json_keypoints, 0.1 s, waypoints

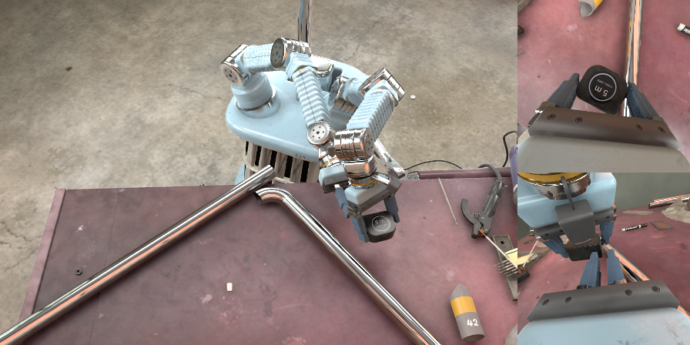R 599 380 107, 76 64 -13, 64 -77 0, 17. L 621 452 113, 29 46 -84, 84 -53 0, 85. Camera 1308 509 1202, -53 -29 -80, -42 91 -5
{"right": {"points": [507.3, 304.0, 122.6, 586.7, 394.6, 107.2, 610.4, 366.3, 107.2]}, "left": {"points": [586.9, 396.8, 213.9, 665.6, 423.9, 112.9, 577.0, 479.9, 113.3]}}

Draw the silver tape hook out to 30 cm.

{"right": {"points": [514.8, 310.6, 123.0, 593.8, 401.5, 107.6, 617.7, 373.3, 107.7]}, "left": {"points": [584.8, 397.4, 214.0, 663.0, 424.5, 113.1, 577.0, 480.1, 113.4]}}
